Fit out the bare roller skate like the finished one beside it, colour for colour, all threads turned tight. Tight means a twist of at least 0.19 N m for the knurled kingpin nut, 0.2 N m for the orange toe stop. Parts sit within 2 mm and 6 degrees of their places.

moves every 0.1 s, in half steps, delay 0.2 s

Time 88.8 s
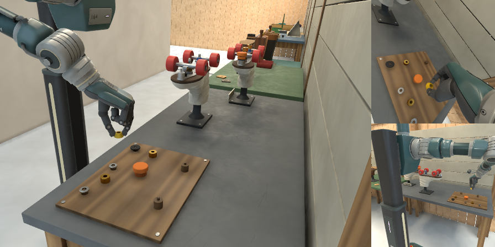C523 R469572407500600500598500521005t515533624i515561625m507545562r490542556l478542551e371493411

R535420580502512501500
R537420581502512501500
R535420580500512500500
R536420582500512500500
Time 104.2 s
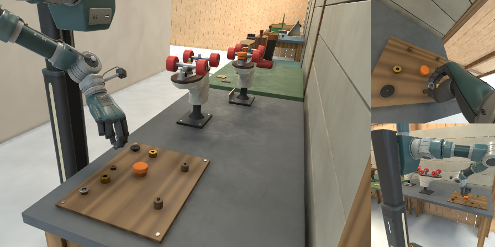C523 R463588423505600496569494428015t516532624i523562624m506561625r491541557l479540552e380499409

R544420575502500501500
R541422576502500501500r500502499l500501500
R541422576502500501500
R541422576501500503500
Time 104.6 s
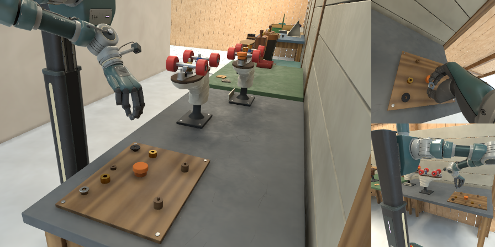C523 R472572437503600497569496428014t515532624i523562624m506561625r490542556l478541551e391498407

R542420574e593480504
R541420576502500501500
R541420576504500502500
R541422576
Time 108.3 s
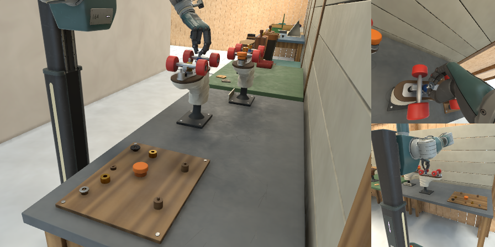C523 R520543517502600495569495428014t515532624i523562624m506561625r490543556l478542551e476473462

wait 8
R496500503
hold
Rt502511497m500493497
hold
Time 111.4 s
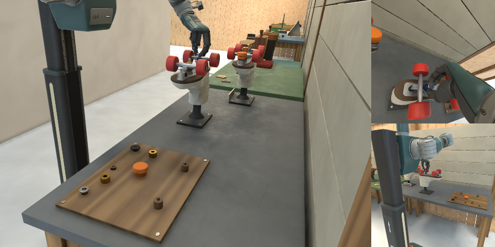C523 R520544517503600495569495428015t515532624i523562624m506561625r490543556l478542551e476474462

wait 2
R499502502
R499504502
R499508502
R498510504
R498512504
R499510502
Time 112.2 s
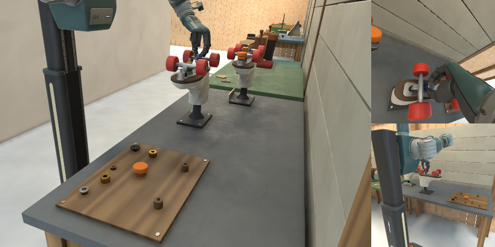C523 R520545517502600495569495428015t515532624i523562624m506561625r490543556l478542551e476475462

hold
hold
hold
Rt500508497i499496499m500495498
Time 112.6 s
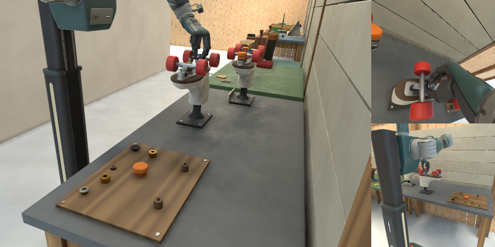C523 R520547517503600495569495428015t515531624i523562625m506561625r490543556l478542551e476476462

Rt500502500i500499500m500499500
Rt500499500i500501500m500501500
Rt500499500i500502500m500502500
Rt500499500i500502500m500502500
Rt500498500i500503500m500503500
Rt500494500i500506500m500507500r500499502l500499501
Rr500498504l500498504
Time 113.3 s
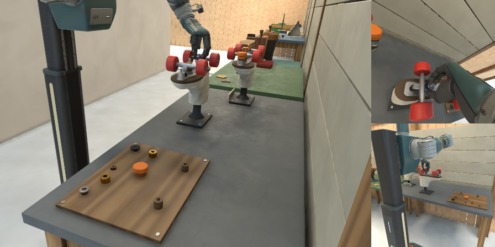C523 R520547517502600495569495428020t515529624i523564625m506564626r490543556l478542551e476476462

Ri500503501r500496505l501497504
Rr500498506l501499505
Rr500500504
Rr500501503l500500503
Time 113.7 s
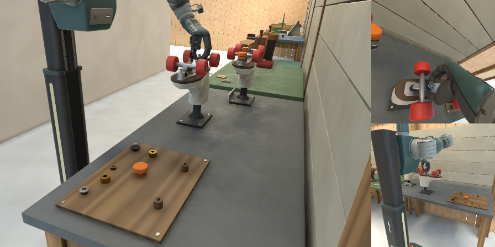C523 R520547517502600495569495428031t515524624i523569625m506570626r490540560l478539555e476476462

Ri500501500r500500502
Rr500500502l500500502
R497496501r500500502
R497480501e496482500
R494460494
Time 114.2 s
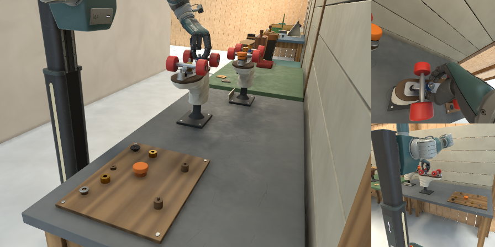C523 R520547517502600495569495428031t515524624i523570626m506570626r490540565l478539559e476476462

R482446475500496500500
R468444449502490501500
R455460422502484501500
R447478404502482501500e428482392
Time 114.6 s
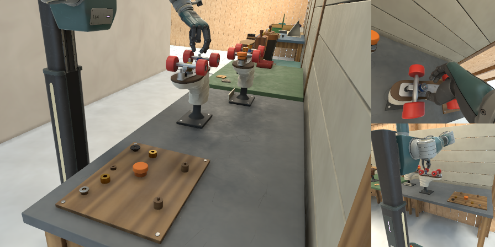C523 R517538512503600495571495430031t515524624i523570626m506570626r490540566l478539559e472469456

R443490398501480503500e414490384
R443492398501480503500e402500387
R442496399501480503500e388508391
R442500399502480501500e374516397
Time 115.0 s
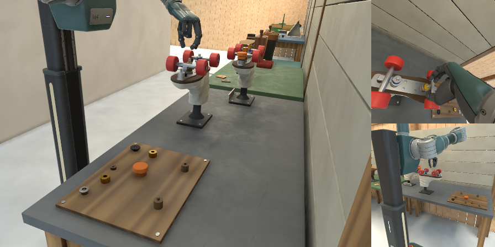C523 R506534492502600497580497440031t515524624i523570626m506570626r490541566l478539559e455467433

R442508399502480501500e364524407
R444514400502482501500
R445524403501482503500
R445530403499482502500
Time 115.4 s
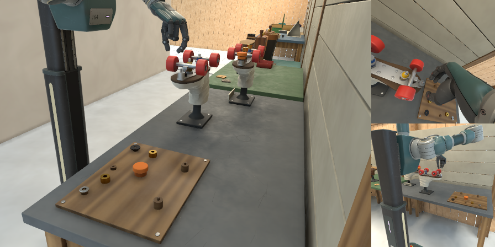C523 R494536471502600499588498452031t515524624i523570626m506570626r490541566l478539559e428471414

R447538404498482499500
R446544406498482499500
R449552409498482499500
R449558412498482499500
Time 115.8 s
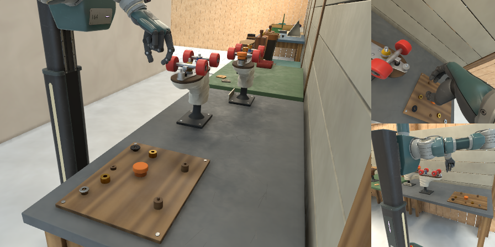C523 R483543452501600500593499464031t515524624i523570626m506570626r490541566l478539559e397484407

R451562413499484497500
R453562414499484497500
R453562414499484497500
R452562416498484499500e421526533
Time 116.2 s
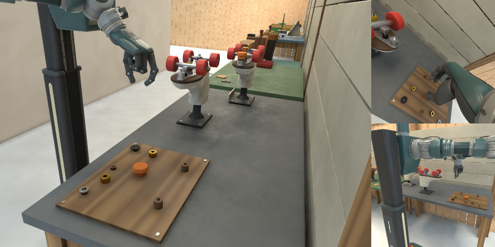C523 R473555434502600500597498475031t515524624i523570626m506570626r490541566l478539559e372493411

R450562415498484499500
R452562416497482496500
R451564413499482497500
R453562414498484499500
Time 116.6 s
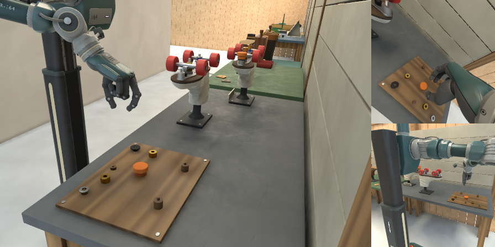C523 R463568417504600500599496487031t515524624i523570626m506570626r490541566l478539559e358497416

R454560417498484499500
R455560419496484498500
R455558422499484497500e516496491
R459558428498484499500e531496485
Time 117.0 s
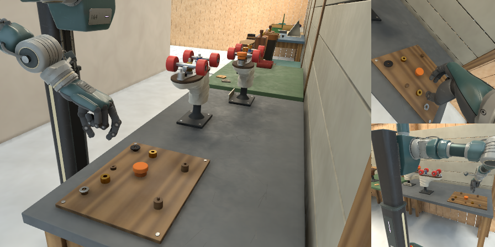C523 R453581400505600500600495497031t515524624i523570626m506570626r490541566l478539559e357496417

R471554448498488499500e537496481
R485546469498492499500e538500484
R493532487e529500488
R496518498
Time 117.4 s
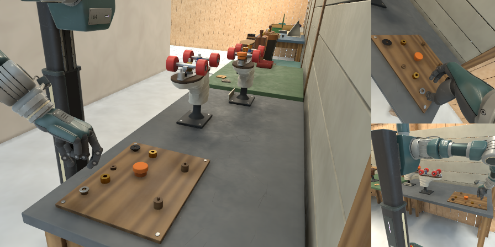C523 R447592388505600501600495506031t515524624i523570626m506570626r490541566l478539559e363495414

R500506504
hold
hold
hold
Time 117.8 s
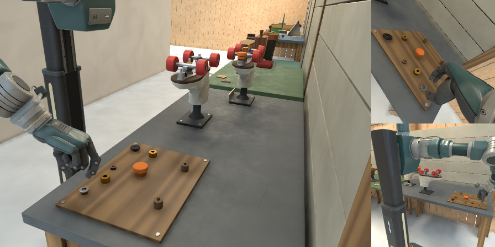C523 R447595387506600500600494506031t515524624i523570626m506570626r490541566l478539559e365495413

hold
hold
R500494504
hold
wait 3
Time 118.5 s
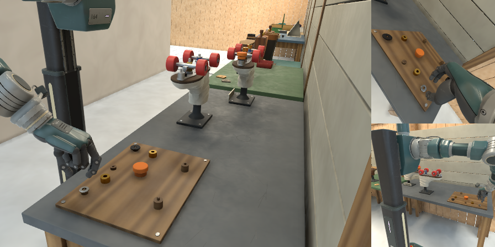C523 R447595387506600500600494506031t515524624i523570626m506570626r490541566l478539559e365495413

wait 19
R500496504
hold
hold
hold
R501510503e517496493
R503524504e528498490
R503536504
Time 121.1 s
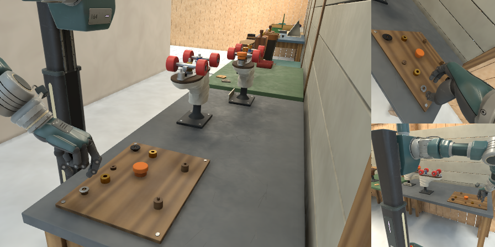C523 R447595387506600500600494506031t515524624i523570626m506570626r490541566l478539559e366495413

R502540505e535508489
R500534504
R500530504e521516495
R501518503e515514497
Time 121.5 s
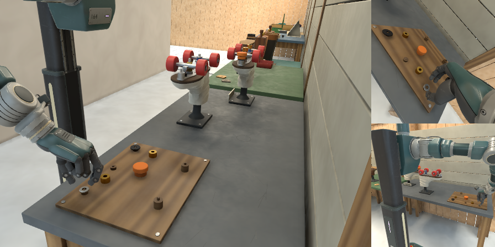C523 R448603388505600500600495506031t515524624i523570626m506570626r490541566l478539559e372497411

R500516504e509516500
R500518504e500526504
Re495536504
hold
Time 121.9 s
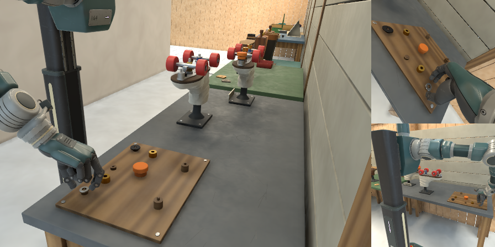C523 R448604388505600500600495507031t515524624i523570626m506570626r490541566l478539559e373498410

hold
hold
hold
hold
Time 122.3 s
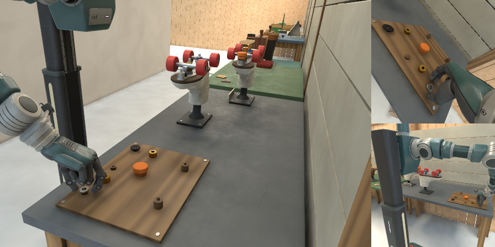C523 R448607388505600501600494506031t515524624i523570626m506570626r490541566l478539559e372501411

hold
R501486503
R501470503
R499456502
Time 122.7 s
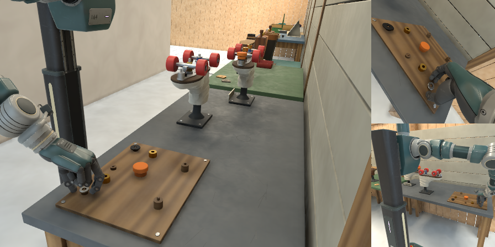C523 R448606388506600501600494506031t515524624i523570626m506570626r490541566l478539559e371500411

R498452504
R498454504
R498462504
R499478502498498499500
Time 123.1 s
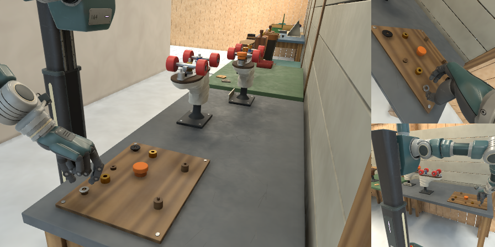C523 R448598388506600500600494506031t515524624i523570626m506570626r490541566l478539559e370493411

R497492501
hold
hold
R499500502
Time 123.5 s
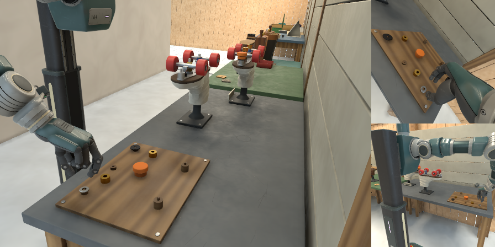C523 R447595388506600500600494507031t515524624i523570626m506570626r490541566l478539559e370490411

hold
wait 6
R499500502
hold
hold
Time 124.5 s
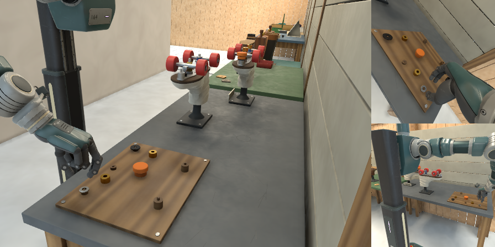C523 R447595388506600500600494507031t515524624i523570626m506570626r490541566l478539559e370490411

hold
R501512503
R501526503
R501538503
R500538500
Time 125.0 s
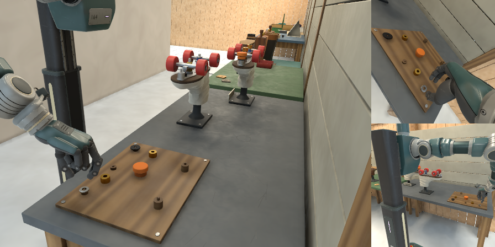C523 R447598388506600500600494507031t515524624i523570626m506570626r490541566l478539559e370493411

R501536503
R501530503500500500500
R501522503
R501514503
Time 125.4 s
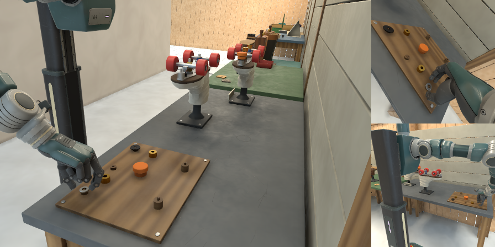C523 R448605388506600500600494507031t515524624i523570626m506570626r490541566l478539559e371500411

hold
hold
Rt500502500i500496500m500497500
R499500502t500505500i500494500m500495500
Ri500494500m500495500
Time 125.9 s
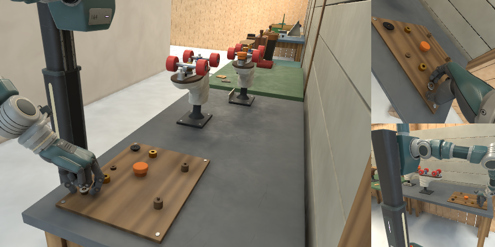C523 R448607388506600500600494507031t515524624i523570626m506570626r490541566l478539559e372501411

Rt500505500i500494500m500494500
Rt500504500
Rt500504500
Rt500502499i500498499m500499499
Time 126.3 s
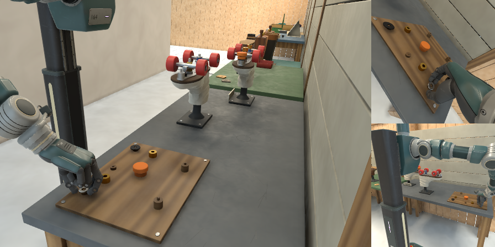C523 R447607387506600500600494507020t515528624i524563626m506564626r490540566l478539559e372501411

Rt501507498i499496498m500497498r500500498l501500499
Rt501512496i499493497m500494497r500500497l501500497
Rt501513496i499493498
Rm500494498r500500497
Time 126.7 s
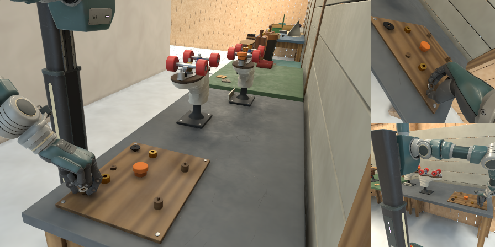C523 R448607387506600500600494507017t515529624i523561625m506562625r490541565l479539559e372501411

Rt501507498i499496499m500496499r500500497l501500498
Rl501501498e494512503
Rr500500497l500500498
R498500504t500508498l500500498e490516506
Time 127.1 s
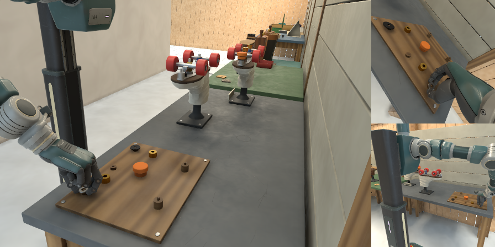C523 R448608388506600500600494507016t515530624i524561625m506562625r490540561l479540555e371502411

Rr500501497l500500498e490518506
hold
Re490520506
Rt501509498i500495499m500495498r499501498l500501499e486526509
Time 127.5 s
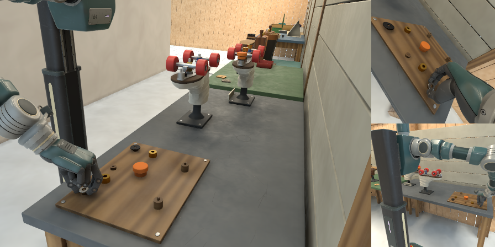C523 R448608388506600500600494507016t515530623i523561625m506562625r490541558l479540553e370504412

Rt501508498i500496499m500496498e483528511
Rm500495498l500501499e482532513
Rm500496498r500502499l500501499e481536515
Re479540518
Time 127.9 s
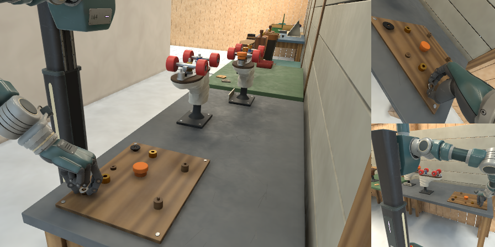C523 R448608388506600500600494507016t515530624i524560625m506562625r490542556l478541552e367508414

Re481542519
Re482546522
Re482552525
Re482556529
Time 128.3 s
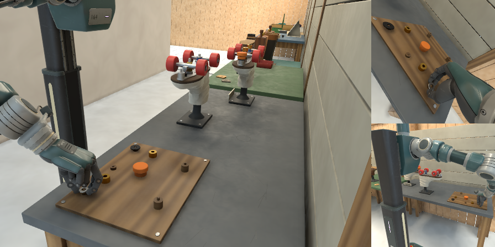C523 R448608387506600500600494507016t515530624i524560625m506562625r490543556l478542551e363515418

Re485560533
R498498504e488564535
Re494566537
Re499568540
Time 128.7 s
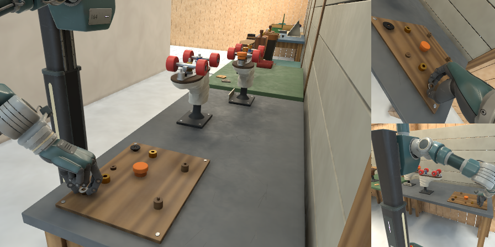C523 R448608388506600500600494507016t515530624i524560625m506562625r490543556l478542551e359526424

R499500502e505568541
R499500502500500500500e512570542
Re518568543
R499496502e517556536
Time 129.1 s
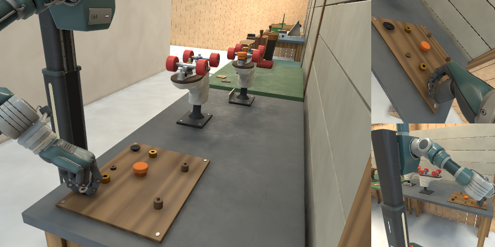C523 R448608388506600500600494507016t515530624i524561625m506562625r490543556l478542551e360539432

R499492502e510528519
R499484502
R499476502
R500464504
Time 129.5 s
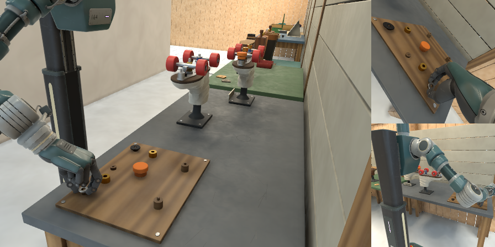C523 R448607388506600500600494507016t515530624i524561625m506562625r490543556l478542551e362546437

R502446508
R511430522
R522422543
R536418564501500503500
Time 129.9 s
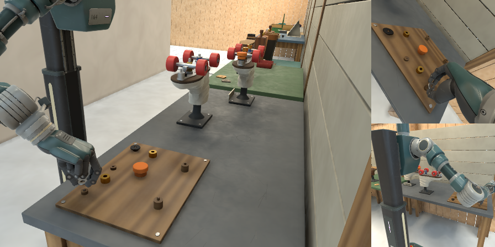C523 R448598388506600500600494507016t515530624i524561625m506562625r490543556l478542551e359542435

R541418576
R543418577t501509498i499495498m500495498
R543422577t501507499i499496499m500496499
R543420577501500503500
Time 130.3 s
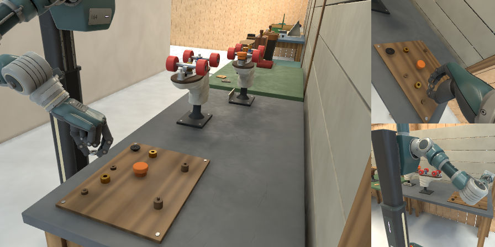C523 R455582401505600500600495507016t515530624i524561625m506562625r490543556l478542551e357538433

R543420577t501508498
R543420577t501509498
R543420577t501508498
R545420578501500503500t501509497
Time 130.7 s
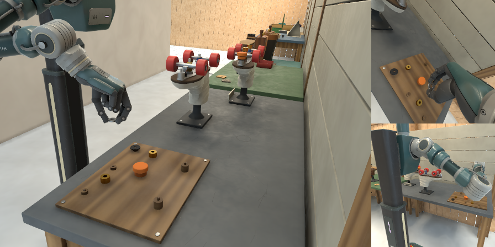C523 R464567415503600500600497507016t515530624i524560625m506562625r490543556l478542551e361533427

R545420578t500508498
R542424574i499495498
R536434569t501510497m500495498
R531440562t501512497i499494498m499494498
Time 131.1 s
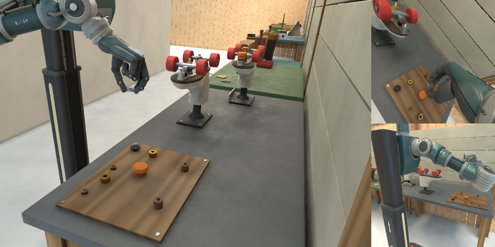C523 R473551430501600500600499507016t515530624i524561625m506562625r490543556l478542551e372522416

R532446563502500501500t501510497i499496499m499495498
R539448571t501508498i499497499m500496498
R547452582
R553456592t501507498i499496499
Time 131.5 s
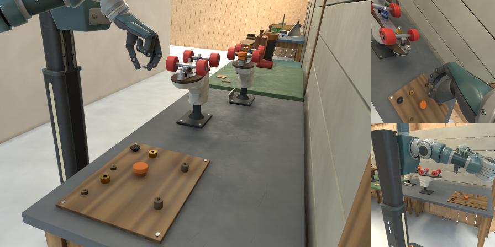C523 R480539442501600500600499506015t515531624i524560625m506562625r490543556l478542551e387520412

R554466599499500497500
R557478602500500496500
R556490604
R556500604502500496500
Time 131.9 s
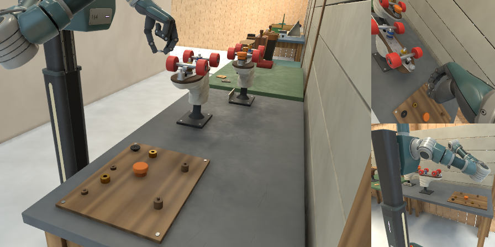C523 R491532460501600500600499507016t515530624i523560625m506562625r490543556l478542551e415528416

R555504602500500496500
R552506598500500496500
R547510586500500496500
R535516566
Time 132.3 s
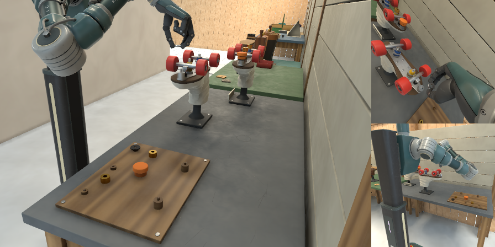C523 R503532480504600500600496507016t515530624i523560625m506562625r490543556l478542551e437532427

R520520543
R508520520
R501516507
hold
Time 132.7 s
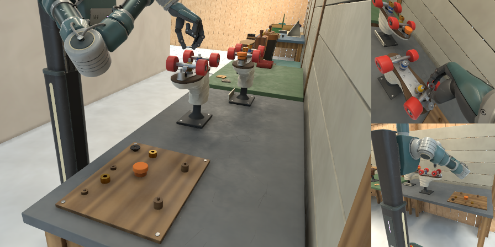C523 R510535492505600500600495506016t515530624i523560625m506562625r490543556l478542551e444534433

hold
hold
hold
hold
hold
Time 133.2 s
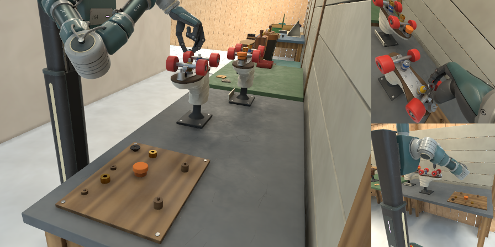C523 R510537492506600501600494507016t515530624i523560625m506562625r490543556l478542551e443535433

R500508504
R501518507501500503500
R501526507
R499524506
R498518504
R498510504500500500500
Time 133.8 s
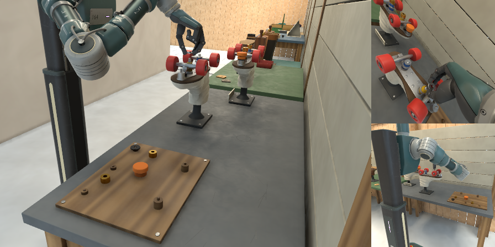C523 R510540493504600501600496506016t515530624i523560625m506562625r490543556l478542551e442537434

hold
hold
hold
hold
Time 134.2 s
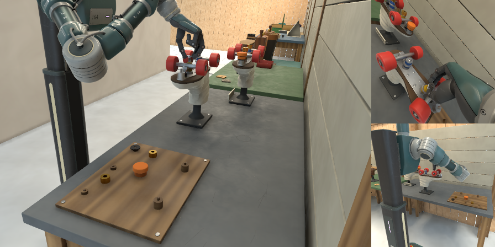C523 R510542493504600501600496507016t515530624i523560625m506562625r490543556l478542551e441538434

hold
hold
R499500502
R499502502
R499504502
R498504504
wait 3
